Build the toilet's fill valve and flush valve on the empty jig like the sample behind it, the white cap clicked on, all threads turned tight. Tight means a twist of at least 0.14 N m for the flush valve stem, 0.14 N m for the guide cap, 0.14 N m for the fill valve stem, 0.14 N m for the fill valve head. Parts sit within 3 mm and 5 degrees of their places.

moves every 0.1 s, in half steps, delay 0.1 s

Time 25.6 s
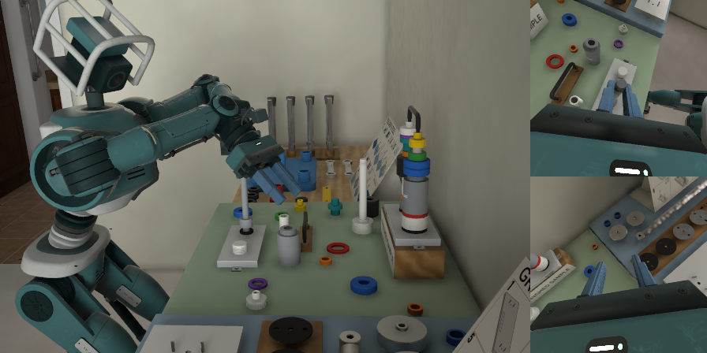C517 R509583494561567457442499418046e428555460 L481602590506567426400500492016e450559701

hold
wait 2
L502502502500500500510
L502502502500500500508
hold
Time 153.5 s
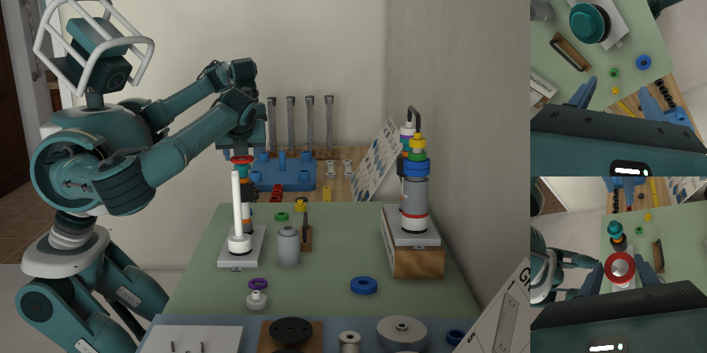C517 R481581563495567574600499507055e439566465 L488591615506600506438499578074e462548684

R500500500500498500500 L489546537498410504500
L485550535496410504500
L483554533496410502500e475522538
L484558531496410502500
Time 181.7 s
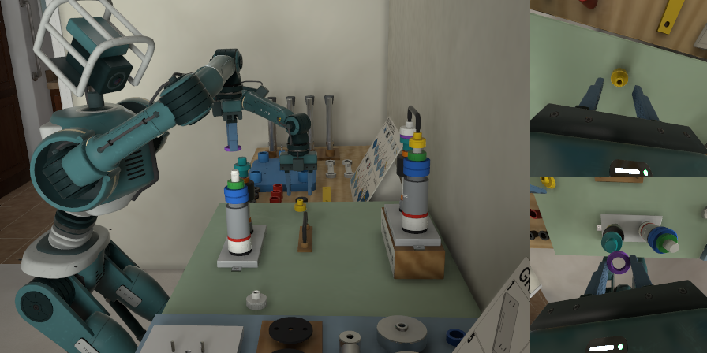C517 R475583589500600500517500401039e461539515 L521634642500600500600500491052e464560688

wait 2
R512502507 L502522500500500500494
R523506514 L502544500
R527514516 L502554500
R521520512 L500548500
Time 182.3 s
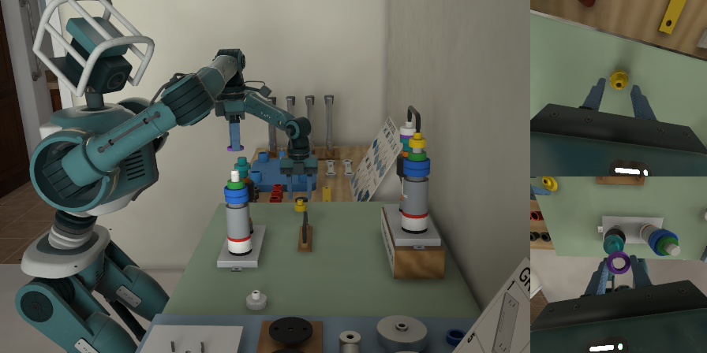C517 R477583590500600500517500401039e462539517 L521639642500600500600500491046e465562687

R512520507 L498528500
R504518502 L500510500500500500481
R500514500
R500512500
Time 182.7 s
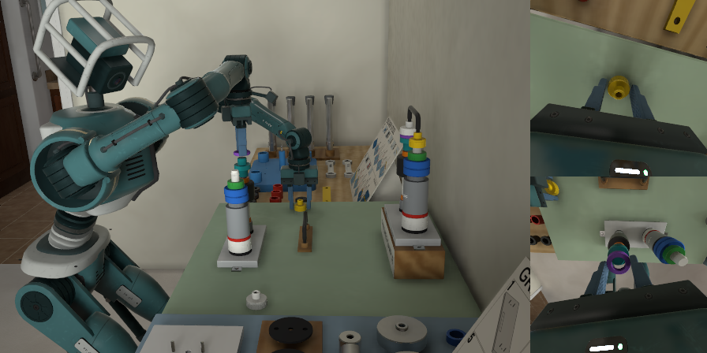C517 R480587592500600500517500401039e463541519 L521645642500600500600500491037e466565687

R500512500
R500514500
R500516500500500500509
R500520500
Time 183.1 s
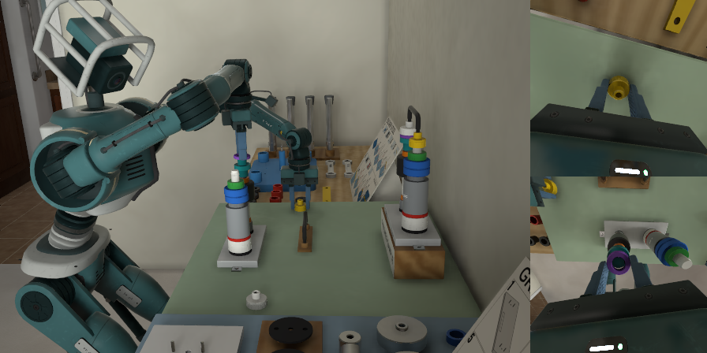C517 R480589592500600500517500401039e463542519 L521645642500600500600500491035e466565687

R500522498500500500509
R500520498500500500509
R500512498500500502509
R500504500498500500518
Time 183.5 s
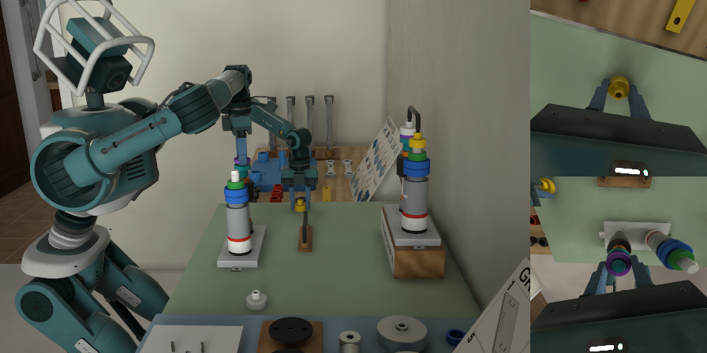C517 R480593592500600500517500401042e464544518 L521645642500600500600500491035e466565687

R500500500498500500500
hold
hold
R500500500
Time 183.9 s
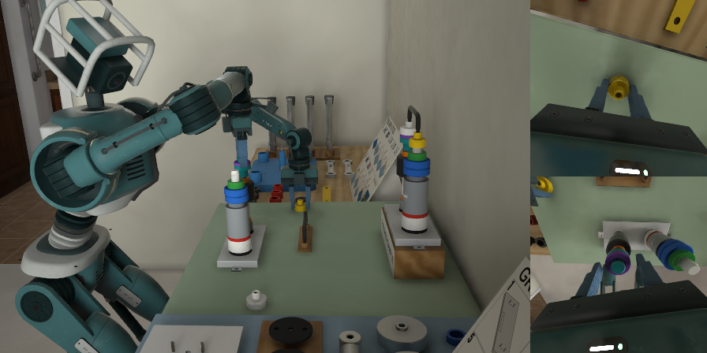C517 R480594592500600500517500401060e464544519 L521645642500600500600500491035e466565687

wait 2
R500484500 L500484500
R500466494500504500500 L498468494500502500500
R508452471500520504500 L490452469500506500500
R516450441499536508500 L480444442500510500500
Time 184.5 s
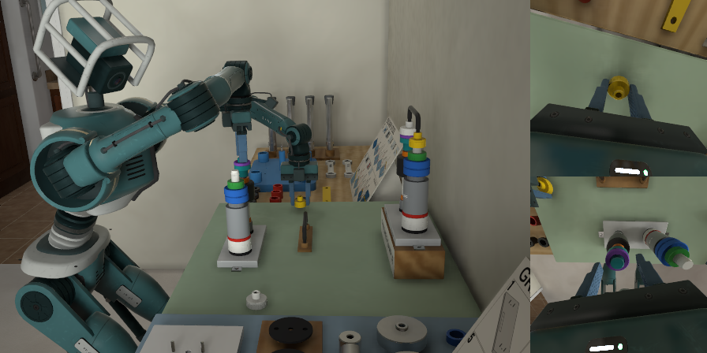C517 R480589591500600499515500401060e464543519 L521641641500600500599500490035e465563687

R525468410500544506500 L476430418500512500500
R528494390500544504500 L471422406500514500500
R525520384500542502500 L467418399500514500500e514452451
R521540385498540498500e467518405 L466418397500514500500e514450445
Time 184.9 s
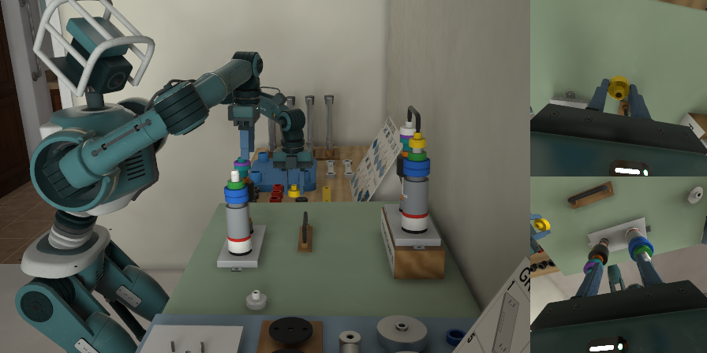C517 R485584574496600500487500401060e460541505 L516628626500600500598500482035e467556681

R514556391496538496500e464522413 L463420399500516500500e512456441
R508564394496536498473e464528417 L463422401500518500500e511460439
R504572398496534498500 L461422401500520502500e509460434
R501574400496532498500 L459420399498520502500
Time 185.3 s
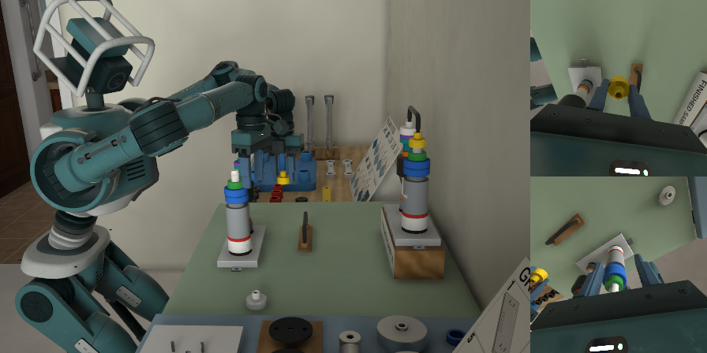C517 R489596548498600500456499410050e452546486 L507609602501600501595500468035e470546669

R499576402498530498500 L453424400498522500500
R499576402498528498500 L447428404500524500500
R499576402498528498500 L439432405500522500500
R499576404500526500500 L433436405500520500500
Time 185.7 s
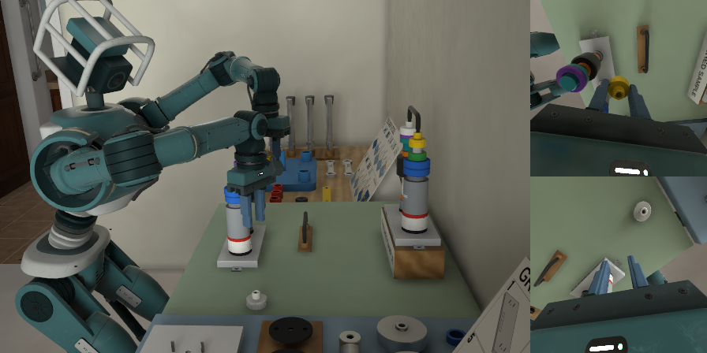C517 R489612527500600499438499422033e443555471 L496593581500600500588500453035e470538654

R497574408500524500500 L429442408498516500500
R498568416500522500500 L430450417498512500500
R499552436500516500500 L445464438500508500500
R501532460500508498500 L463478459500506500500
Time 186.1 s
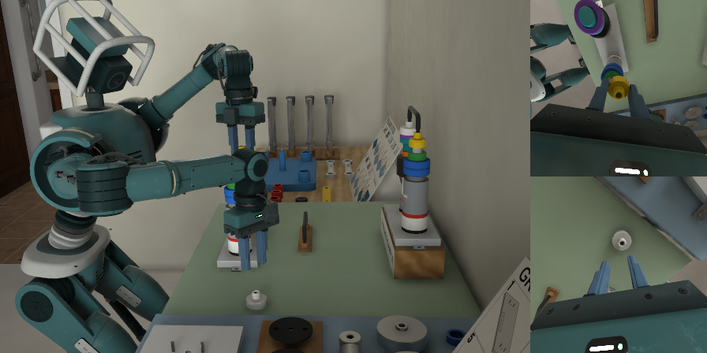C517 R489627508499600500425500434033e433565461 L481581562500600500583500444035e467531638

R501516482500504500500 L483490483
hold
hold
L500500500
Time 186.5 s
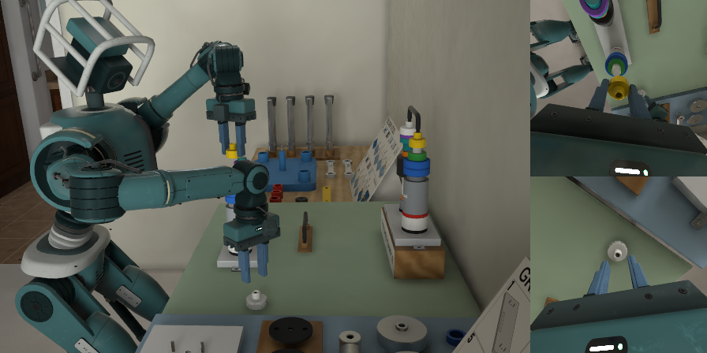C517 R489630505499600500423500436033e430567459 L478579559500600500582500442035e465530633

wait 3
L499508508
L499518516
L499530516
L499536508
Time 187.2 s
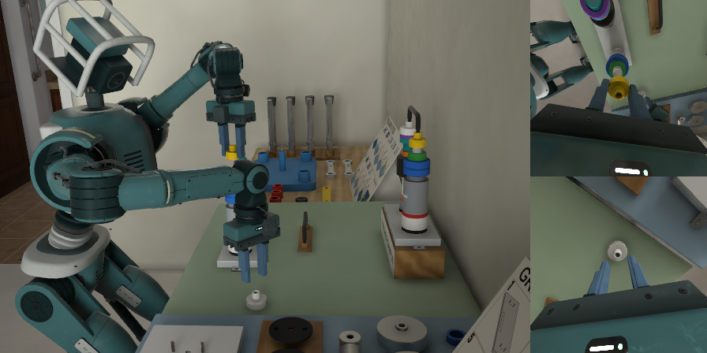C517 R489630505500600500423500436033e430567459 L478580559500600500582500442035e466530635

L500536502
L500528500
L500522500
L500516500
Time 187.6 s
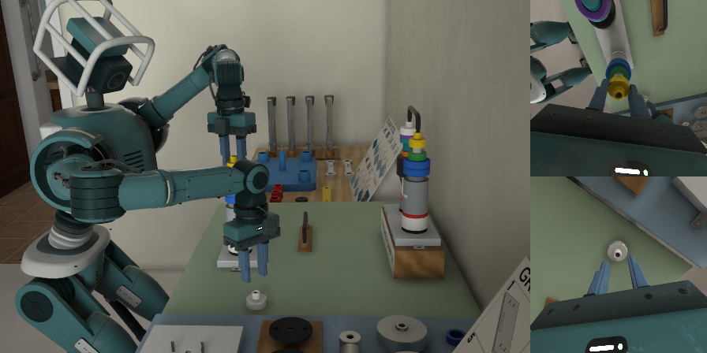C517 R489630505500600500423500436033e430567459 L478588561500600500582500442035e468532636

L500510500
L500508500500508500500
L500508500500544500500
L500508500500586500500
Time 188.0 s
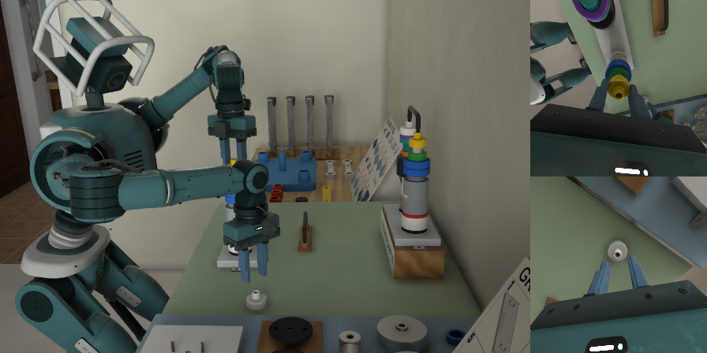C517 R489630505500600500423500436033e430567459 L478589561500600500581500441035e468533637

L500508500500608500500
L500508500500612500500
L500508500500612500500
L500506500500612500500
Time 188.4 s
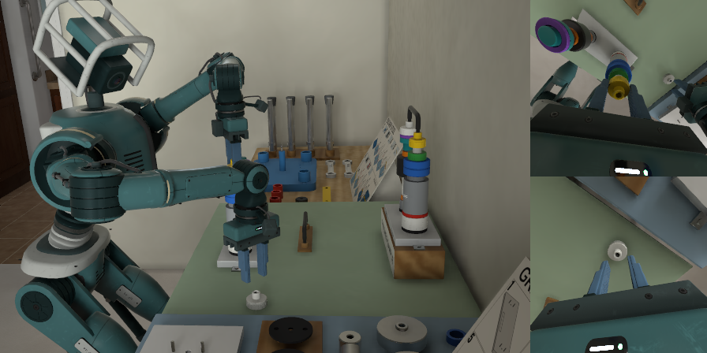C517 R489630505500600500423500436033e430567459 L478589561500600500523500403035e472539637

L500506500500612500500
L500506500500614500500
L500506500500614500500
L502504500500612500500
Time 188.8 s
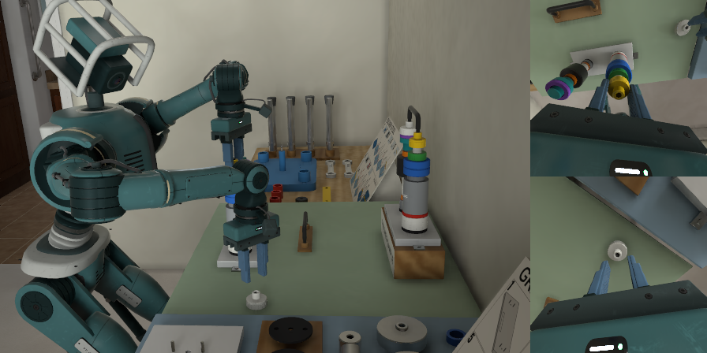C517 R489630505500600500423500436033e430567459 L478589561500600500445500417035e474544636

L502504500500612500500
L502506500498612500500
L502506500498614500500
L502506500500612500500e502508500
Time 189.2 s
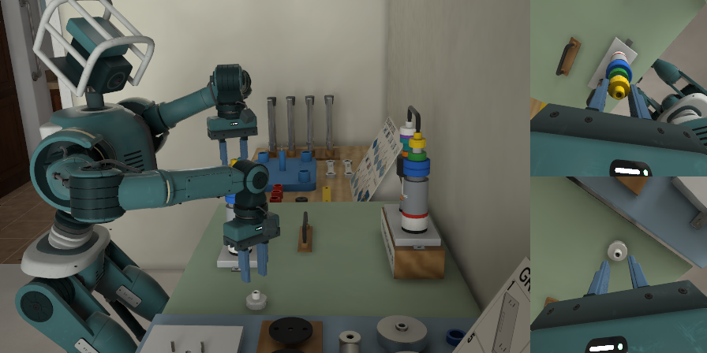C517 R489630505500600500423500436033e430567459 L478589561500600500404500473035e477550636

Re498494500 L502506500500614500500e498494502
L502506500500614500500
L502506500500612498500e502508498
R500502500500500500500 L502506500500612498500e498496500
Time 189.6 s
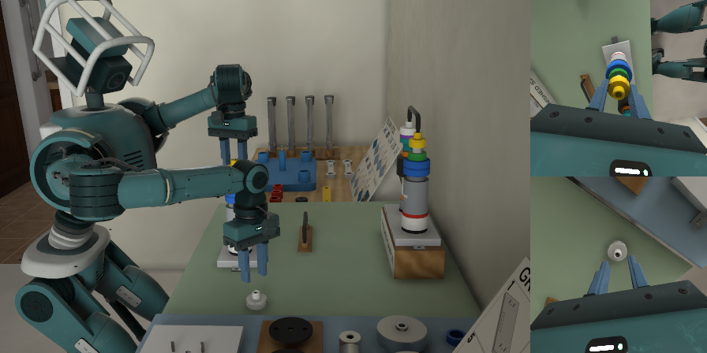C517 R489630505500600500423500436033e430566459 L478589561500600500421500561035e477550636

L502506500500612500500
L502506500500612500500e500500500
L502506498500614500500e498494502
L500506500500614500500
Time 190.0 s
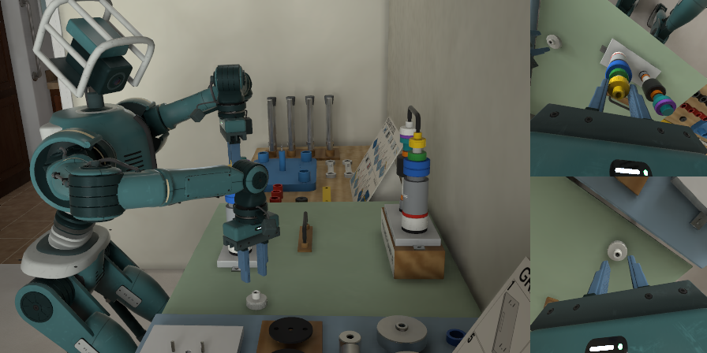C517 R489630505500600500423500436033e430566459 L478590561500600500489500599035e477550636

L500504500500612500500e502506500
L500504498500614500500e500500502
L500506498498612500500
L500506500498606500500
